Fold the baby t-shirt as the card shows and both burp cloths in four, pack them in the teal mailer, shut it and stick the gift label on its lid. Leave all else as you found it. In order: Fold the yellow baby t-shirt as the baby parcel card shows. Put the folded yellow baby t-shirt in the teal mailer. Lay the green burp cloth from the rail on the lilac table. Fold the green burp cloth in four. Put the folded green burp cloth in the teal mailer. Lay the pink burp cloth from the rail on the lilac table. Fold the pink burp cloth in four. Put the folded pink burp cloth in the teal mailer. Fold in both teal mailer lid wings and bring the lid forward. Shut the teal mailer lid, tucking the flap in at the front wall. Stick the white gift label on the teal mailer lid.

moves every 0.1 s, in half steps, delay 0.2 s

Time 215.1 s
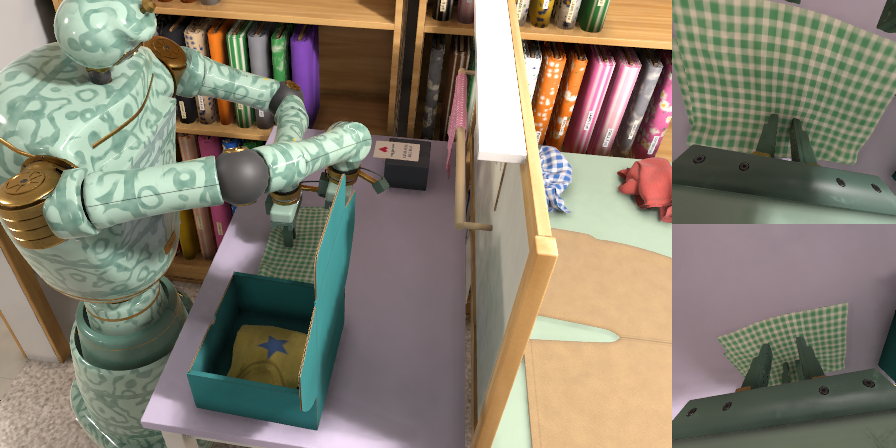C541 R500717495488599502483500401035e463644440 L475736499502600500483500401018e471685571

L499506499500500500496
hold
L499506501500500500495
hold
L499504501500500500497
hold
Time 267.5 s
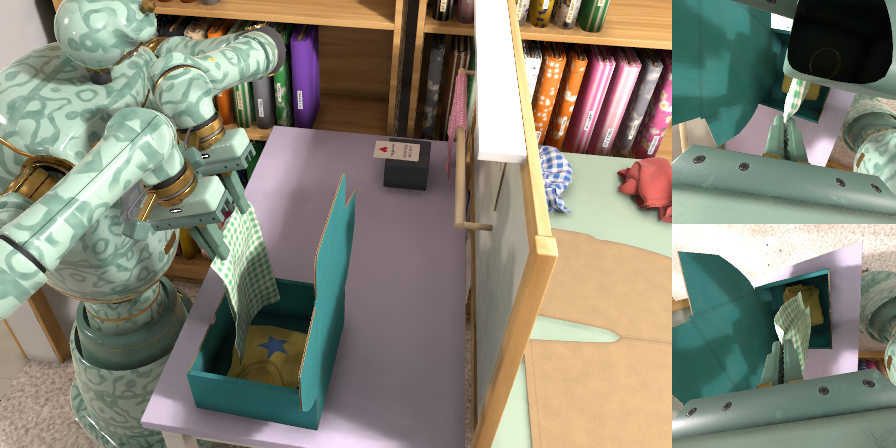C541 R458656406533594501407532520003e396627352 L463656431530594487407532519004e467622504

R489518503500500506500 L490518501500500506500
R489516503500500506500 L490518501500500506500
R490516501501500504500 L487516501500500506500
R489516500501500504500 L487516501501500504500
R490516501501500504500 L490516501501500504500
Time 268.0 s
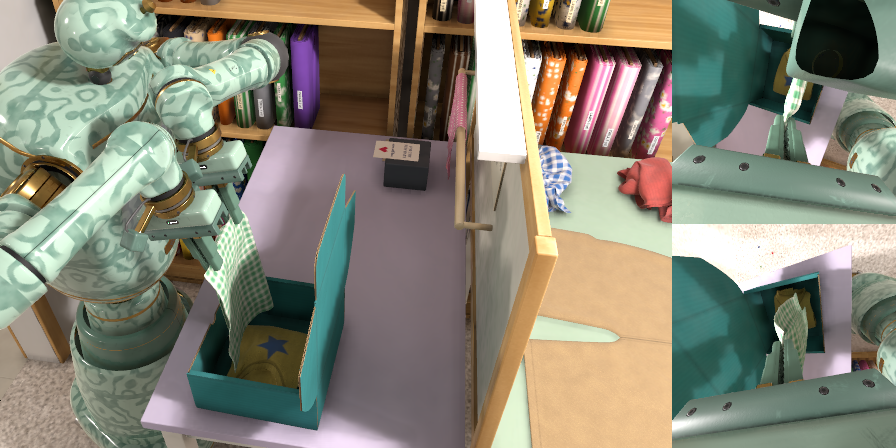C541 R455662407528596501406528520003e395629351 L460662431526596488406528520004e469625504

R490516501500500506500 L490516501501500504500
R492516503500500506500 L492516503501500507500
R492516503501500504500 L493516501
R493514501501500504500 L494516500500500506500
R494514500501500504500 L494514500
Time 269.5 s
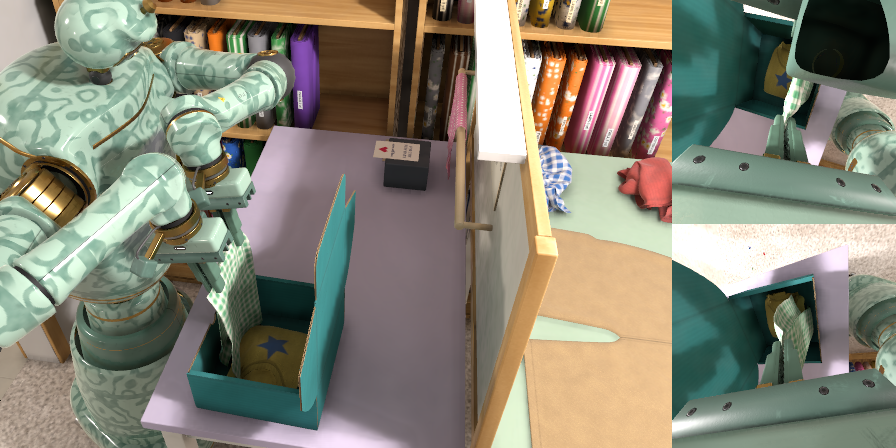C541 R455674406525597503405524520003e396634350 L460674430523597488405525520004e471634504

R514512497500500497500 L514512497499500496500
R514514497500500494500e499498501 L514514497499500496500
R514514497499500493500e499498501 L516514499500500494500
R513512499 L514514500500500494500
R514512497499500496500 L516512499499500496500
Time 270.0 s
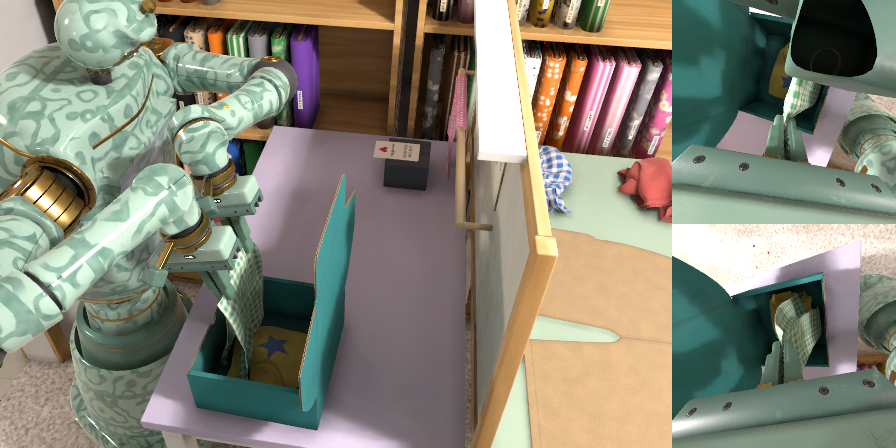C541 R459677406529596502406528520003e396634350 L464677430526596488406528520004e472637504

R517514497499500496500 L517514497499500496500
R517516497500500494500 L517514497500500494500
R517514497500500494500 L517514497500500494500
R516514499499500493500 L517514497499500496500
R517514497 L517514497497500494500
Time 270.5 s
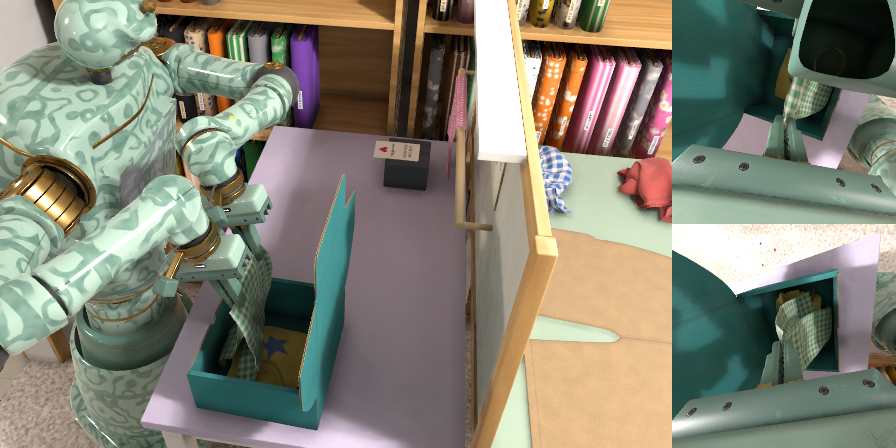C541 R463681405532595502407531520003e397635350 L468681429530595488407532520004e473641504

R517516497499500496500 L517516497499500493500
R517514497499500496500 L517516497
R517514497500500494500 L517514497499500496500
R517514497500500494500 L518514499499502496500
R517516497499500496500 L518516499500502494500
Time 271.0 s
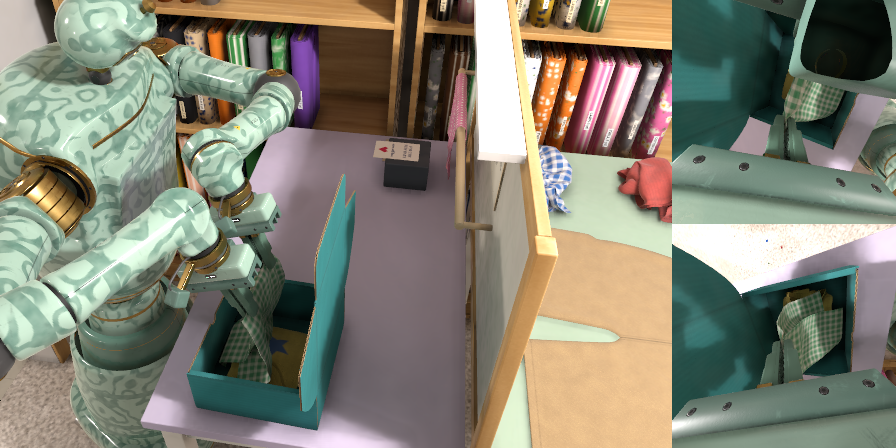C541 R468685404536593501409536520003e399636350 L473685428534593487409536519004e473645505

R517518497499500496500 L517518497500500494500
R520518497499500496500 L518520496
R520520497499500496500 L520520497499500496500e501526501
R520520497500500494500 L521520499499500496500e501528501
R520522497500500494500 L521520499499500496500
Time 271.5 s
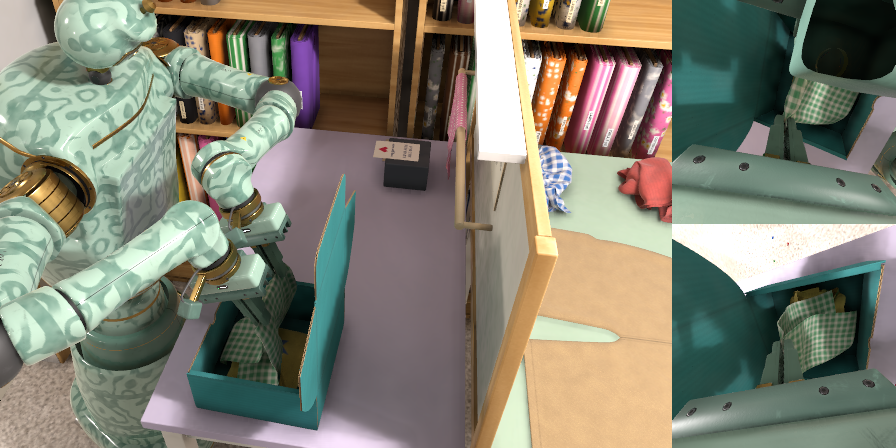C541 R473690403540592500410539519003e402638350 L478690427537592486410539519004e474649505

R521520496499500496500 L521520496499500496500
R520520497499500496500 L520520497499500496500
R517518497 L518520499499500496500
R516518499499500496500 L517518497499500496500
R514514497 L514514497
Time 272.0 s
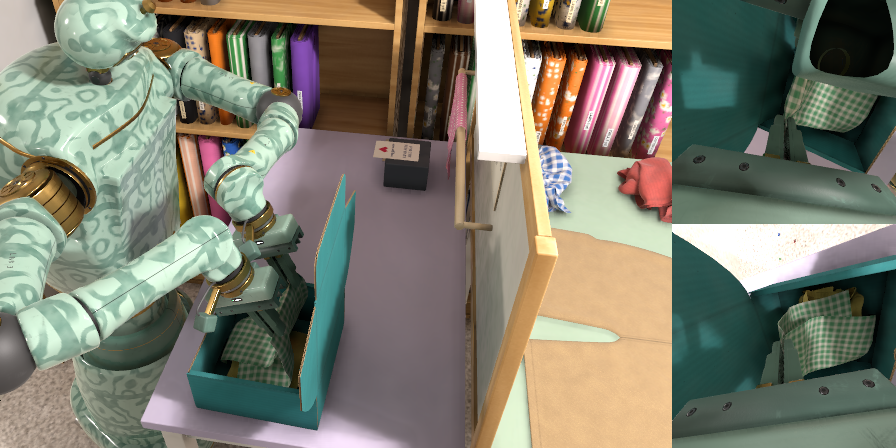C541 R479696402543590499412543519003e405640351 L484696426540590485412543519004e474655505

R511512497500500497500 L513512499500500497500
R508508497500500497500 L508508500500500497500
R506504500 L504504499500500497500
R501500501500500497500 L503502500500500497500
L500500500
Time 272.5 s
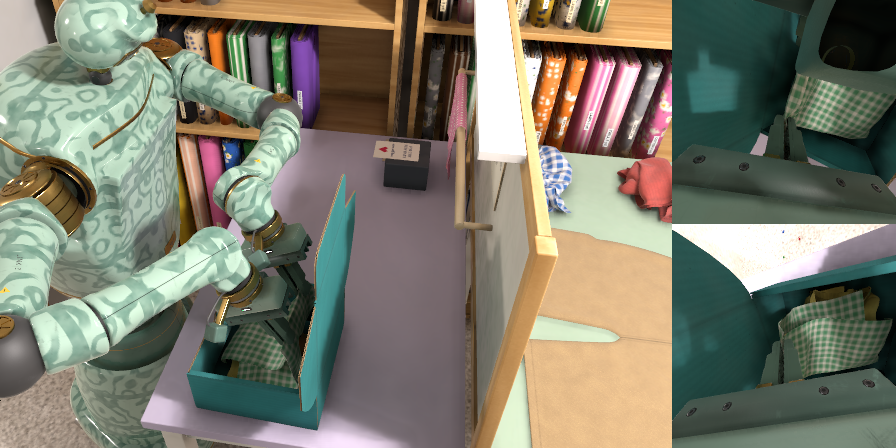C541 R482699402545589499413545519003e406641351 L487699426543589485413545519004e473657505

L499498501
hold
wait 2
R500498500 L500496500
R500494500 L500494500
R501490499 L500492500
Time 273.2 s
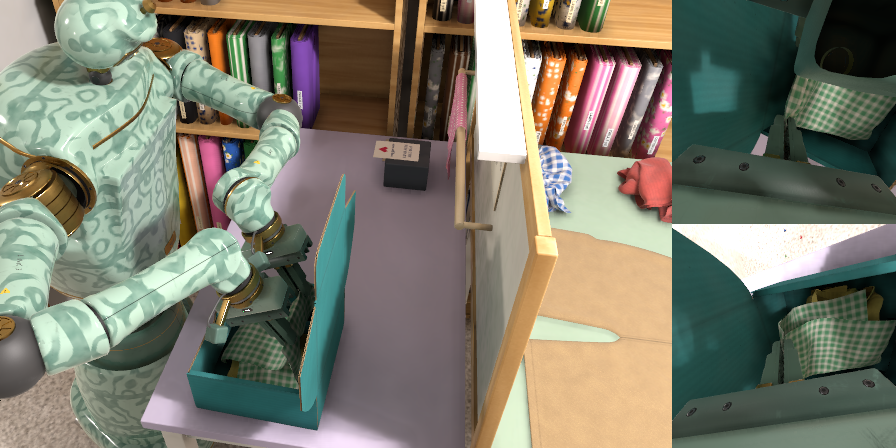C541 R482699402546589499413546519003e406641351 L487699426543589485413546519004e473657505

R501488499499500499500 L501488499500500497500
R501486499 L503486500
R501484499500500497500 L503484500500500497500
R503484500 L503484500
R503484500e501488501 L501484499
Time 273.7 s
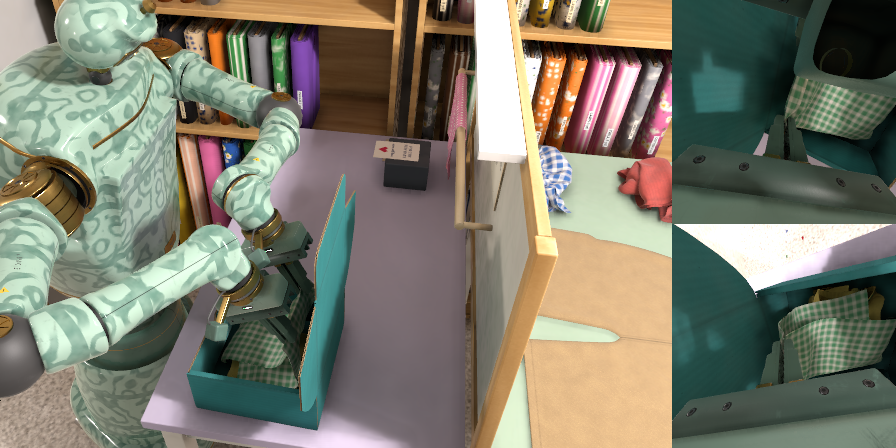C541 R483697401547588499413546519003e406640351 L488697425545588485414547519004e473655505

R503484500499498499500 L501484499500500497500
R503486497 L501486499
R500488497499500499500 L501488499
hold
hold
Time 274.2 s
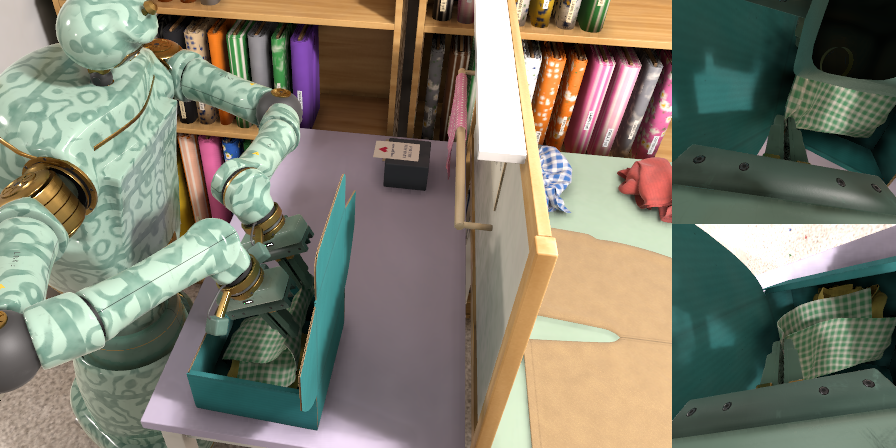C541 R484693401548588499414548518003e405638351 L489693425546588485414548519004e473653504

R499504501 L500504500
R499510501 L499508501
R499514501 L499512501
R500516500 L499516501
R500516500 L500518500
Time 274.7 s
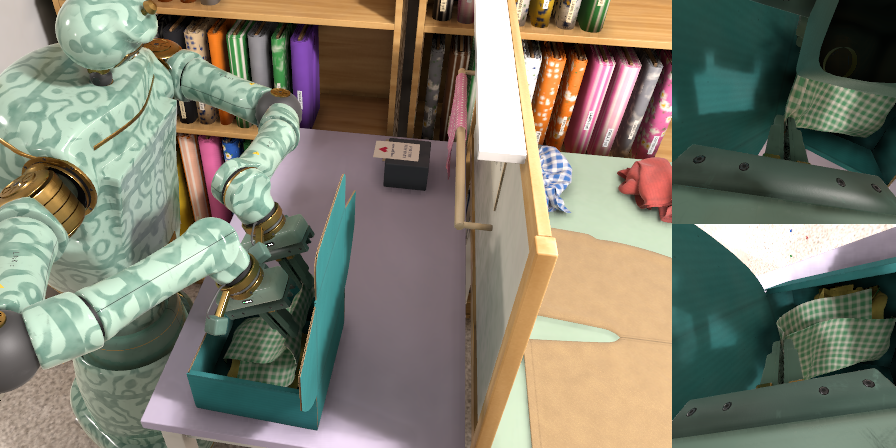C541 R484694401548588498414548518003e405639351 L489694425546588485414548519004e473654505

R500518500 L500520500
R499518501 L500518500
R499516501 L499516501
R499514501 L499514501
R497510500 L499510501499500499500
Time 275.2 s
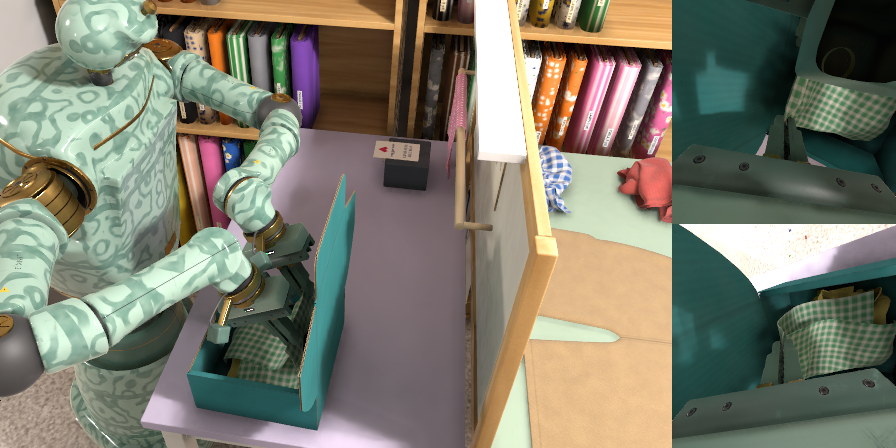C541 R484699401548587498414548518003e406641351 L489699425546588485414548519004e473657505

R500506500 L500506500
R500502500
hold
L499500501
hold
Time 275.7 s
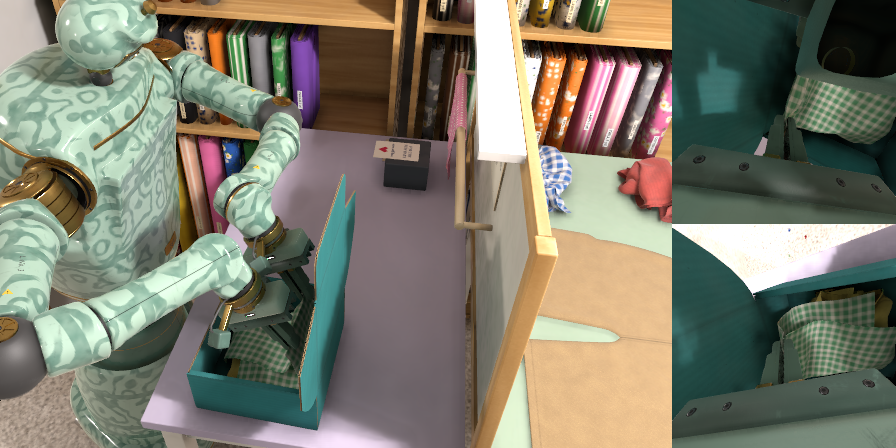C541 R484701401548587498414548518003e406641351 L489701425546587485415549518004e473658505

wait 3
R499496501 L500496500
R499492501501500499500 L500492500
R499488501 L499488501
R500484500 L497484500
R500478500 L500478500
R500476500 L500476500
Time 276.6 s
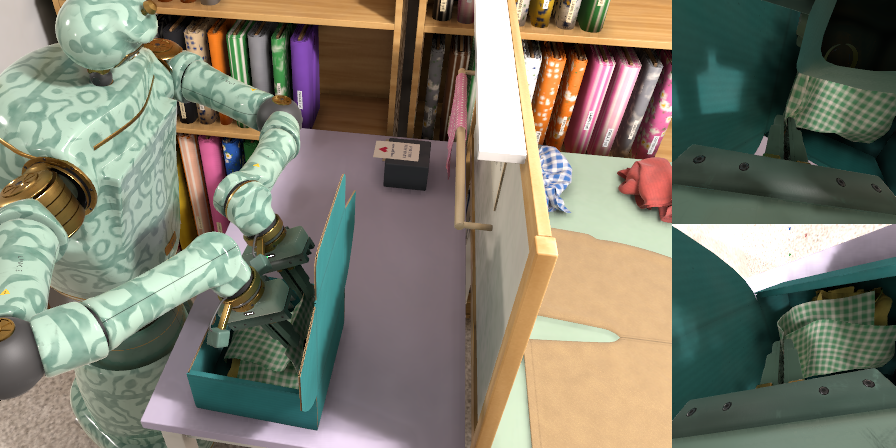C541 R484699401549587499414548518003e406641351 L489699425546587485415549518004e473657505

R499474499 L499474501
R500472500 L497472500
R499470501 L500470500
R499472501 L500472500
R500472500e497488500 L500472500
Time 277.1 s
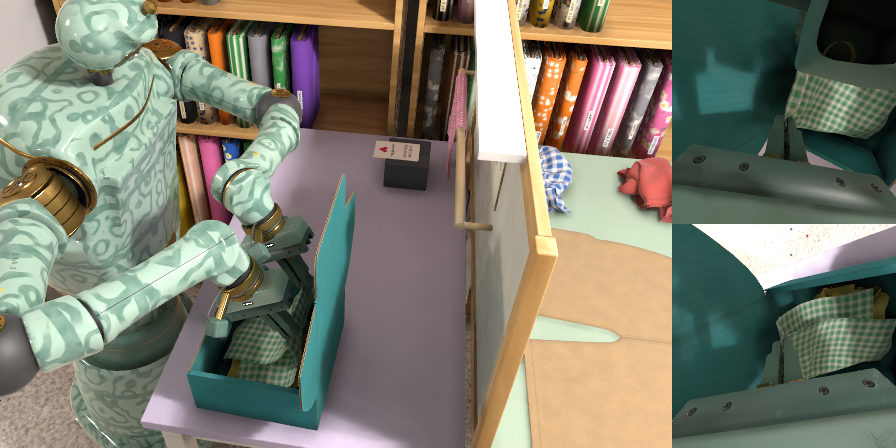C541 R484692401549587499414548518003e405639351 L489692425546587485414549518004e474653505

R501474499e499488501 L500474500
R500476500e497490503 L499478501
R499482501e499494501 L499482501
R500486500e497494500 L500486500
R500492500 L500490500
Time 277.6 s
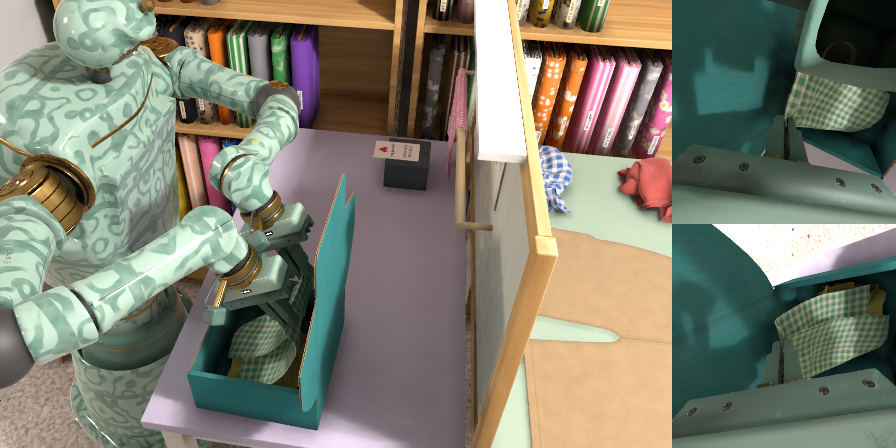C541 R484686401549587499414548518003e404637351 L489686425546587485415549518004e473649504

R500498500 L500498500
R500502500500500497500 L500504500
R500510500 L500510500
R500514500 L500514500
R500518500 L500518500
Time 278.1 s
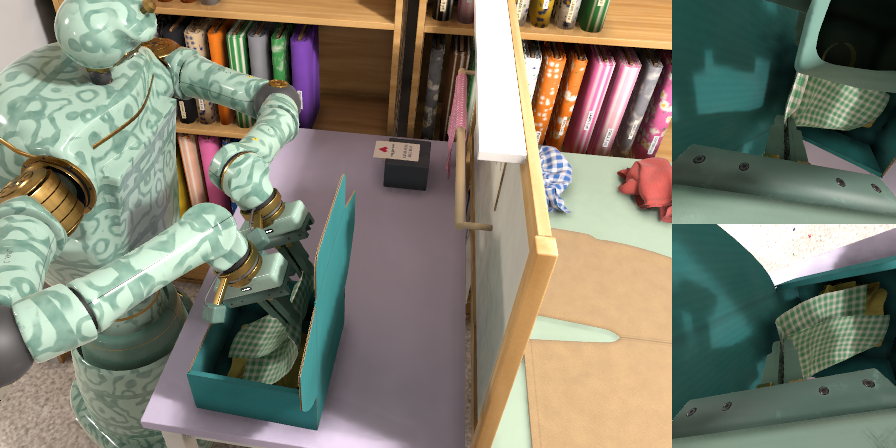C541 R484686400550587499415549518003e404637351 L489686425546587485415549518004e473649504

R499522501 L501522501
R499524501 L501524501
R500526500 L499526501
R500526500 L499526501
R499528501 L500528500
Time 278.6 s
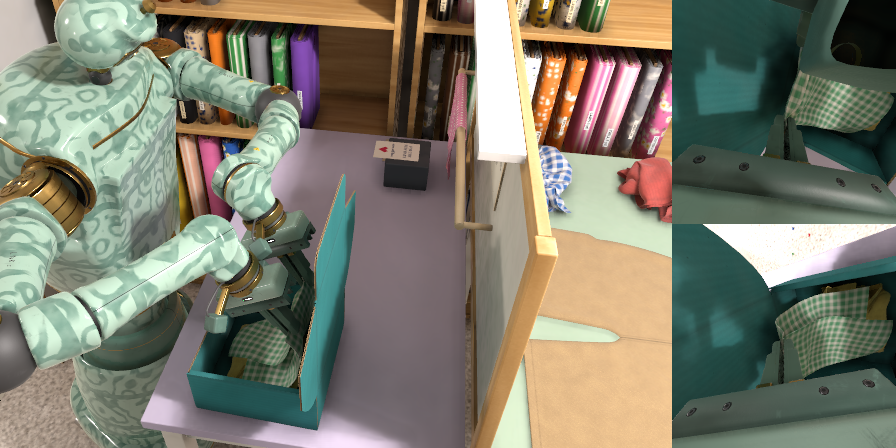C541 R484692400550587499415549518003e405639351 L489692425546587485415549518004e473653505

R499526501 L500526500
R500524500 L500522500
R500518500 L499520501
R499516501 L499518501
R499510501 L499512501
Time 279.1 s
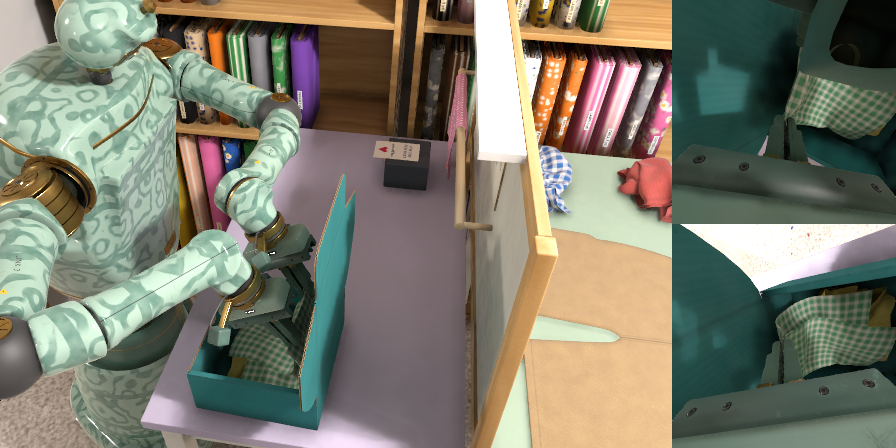C541 R484699400550587499415549518003e406641351 L490699425546587485415549518004e473657505

R500506500 L500506500
L500502500
hold
R499500501
hold
hold
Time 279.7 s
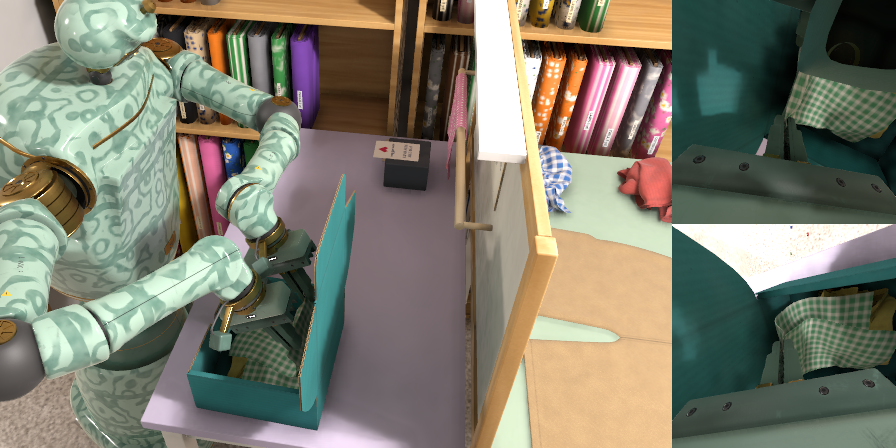C541 R485701400550587499415549518003e406642351 L490701425546587485415549518004e473658505

R497494500 L499496501
R497490500500500503500 L496490501501500501500
R496482501 L494482500
R494476503e500484503 L493474501
R490468501499502501500 L492466503499500501500
R489462503500502503500 L490462504500500503500
